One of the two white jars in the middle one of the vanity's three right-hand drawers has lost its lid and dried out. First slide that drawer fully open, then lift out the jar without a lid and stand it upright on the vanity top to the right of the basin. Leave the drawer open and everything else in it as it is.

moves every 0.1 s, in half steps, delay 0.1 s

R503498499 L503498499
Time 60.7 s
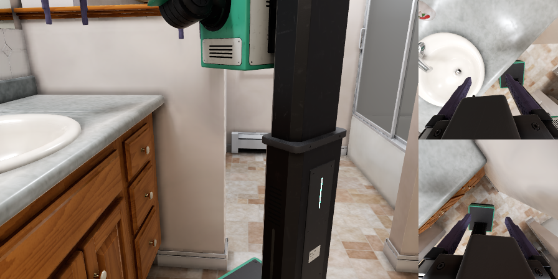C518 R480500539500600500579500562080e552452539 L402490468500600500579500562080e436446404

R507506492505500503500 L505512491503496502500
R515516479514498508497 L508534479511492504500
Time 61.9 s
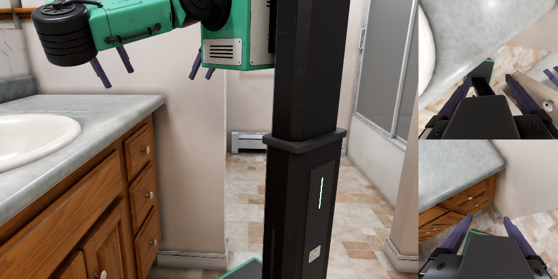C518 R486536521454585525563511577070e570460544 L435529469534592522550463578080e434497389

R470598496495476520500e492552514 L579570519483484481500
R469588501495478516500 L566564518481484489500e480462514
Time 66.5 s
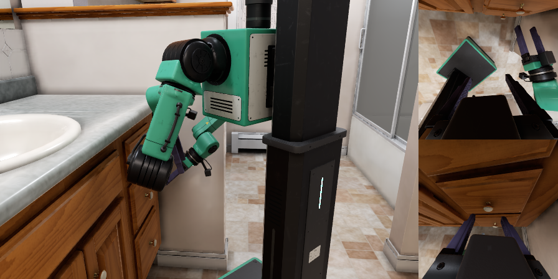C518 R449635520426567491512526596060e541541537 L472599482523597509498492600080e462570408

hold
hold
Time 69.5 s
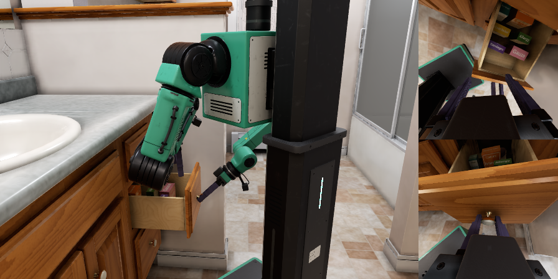C518 R490646512426567492511525596031e581552531 L467606494504599513467489594080e462572416

R604500485 L504512533495480504500
R604500485 L500518539497482505500
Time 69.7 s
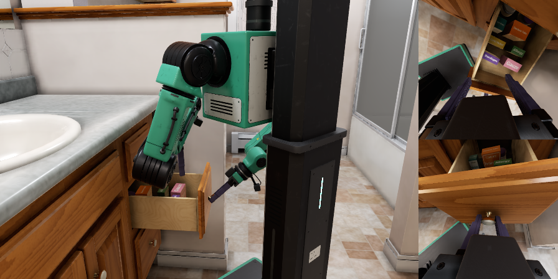C518 R500646510426567492511525596031e589550529 L468607497502599512460490591080e463573421

R604500485 L497520545497484505500
R596500487 L495520544498486503500
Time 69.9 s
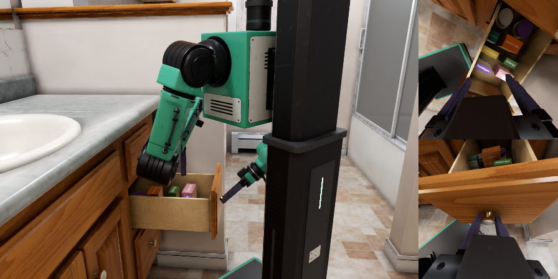C518 R509646509426566492511525596031e593548528 L467609501500599510456490589080e464573423

R584500487e530470497 L494518538499490502500
R569500490 L491516532501492503500
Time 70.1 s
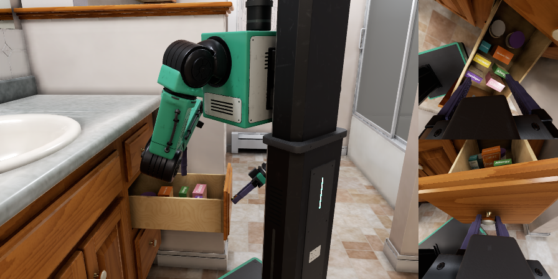C518 R518646508426566492511525596031e598545526 L467612506498600509452491587080e465573428

R558502492 L489514526501494503500
R544502493 L491510520501494503500
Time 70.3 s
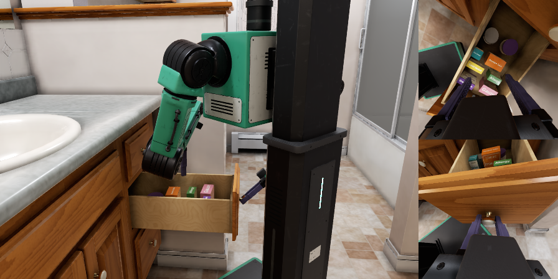C518 R526646507425566492511525596031e601542525 L465614510497600509449491586080e465573433

R534502494 L493508517
R518502497 L497504510502498501500
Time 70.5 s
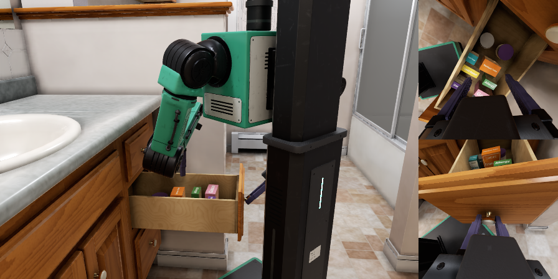C518 R529646507425566492511525596031e602541525 L464615511496600508448491585080e465572435

R515502497
hold
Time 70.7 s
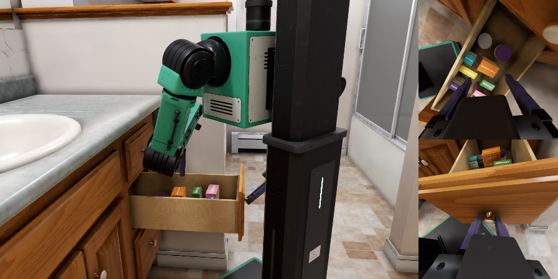C518 R529646507425566492511525596031e602541525 L464615512496600509448490585080e465572435

hold
hold
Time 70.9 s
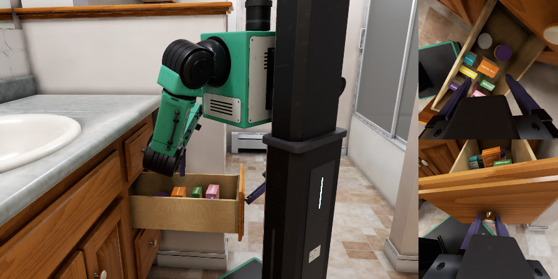C518 R529646507425566491511525596031e602541525 L464615512496600509448490585080e465572435

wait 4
R515502497502500497529 L496506495498494503500
L488516493494486506500
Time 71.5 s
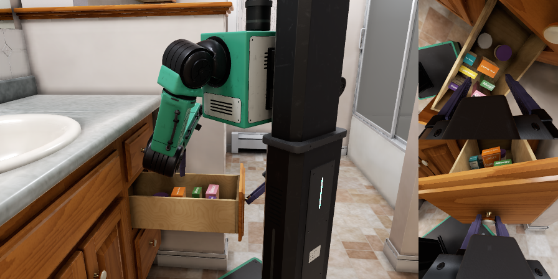C518 R529646507425566491511525596031e602541525 L464615512496600509447490585080e465572435

L477522489492478509500
R503496499500500500500 L468526483491474511497e496498507
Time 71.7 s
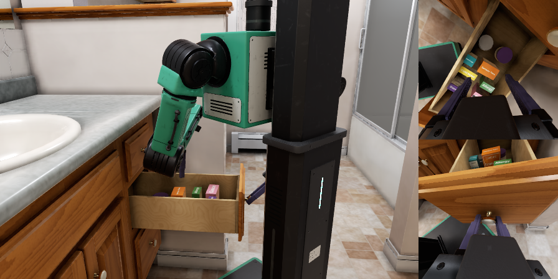C518 R531646507426567492511525596060e603540525 L462618511493600506442491581080e466572435

R498498499 L458532480488472512500
R500496500 L451536476488472512496
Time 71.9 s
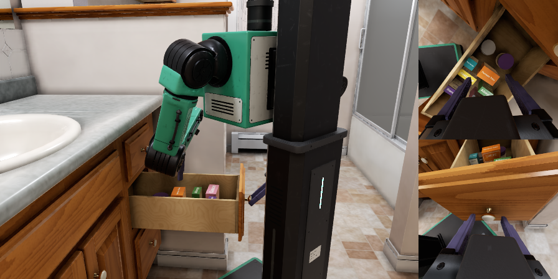C518 R531646507426566491511525596060e603540525 L459621509488599501435492575079e465572436

R518484497 L451544476488470512500
R540472496 L454552475488470512500
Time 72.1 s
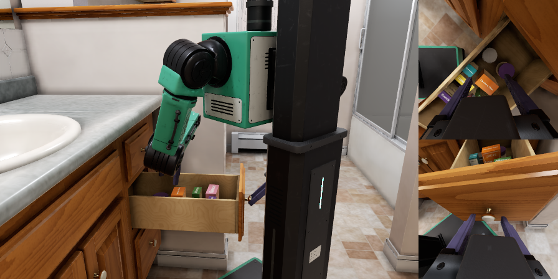C518 R531646507426567491511525596060e603540525 L455624507485599496429492570076e465572436

R555460493 L459554478492474509500
R561456492 L466554482493478508500
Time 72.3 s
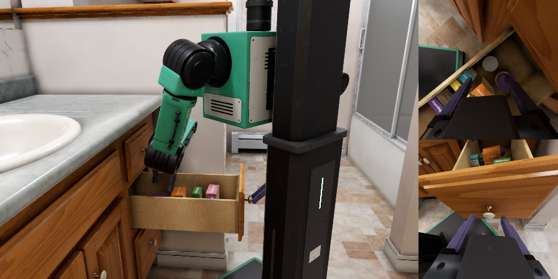C518 R535643506426567491511525596060e605537525 L450630505482598489422493562076e466572438

R553460492 L475546488494482506500
R538470495 L482532492495488504500
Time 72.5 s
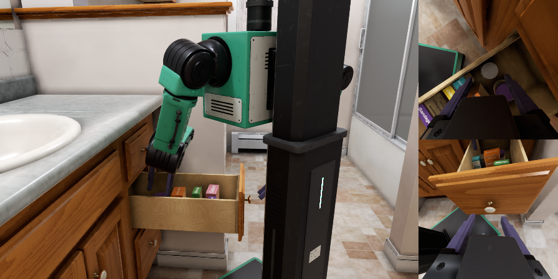C518 R542639506426567492512525596060e608531525 L446636503481597485417492555076e466572439

R521484496 L491516495499494502500
L497504498
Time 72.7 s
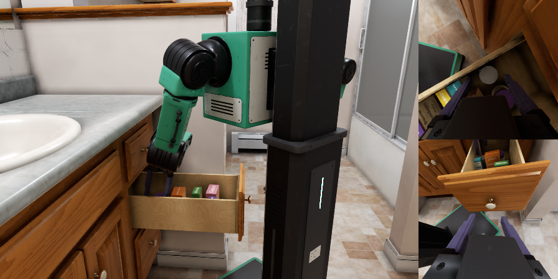C518 R546635506426567492512525596060e609527525 L444640502480596481415492551076e466571441

hold
L500498500500500500500
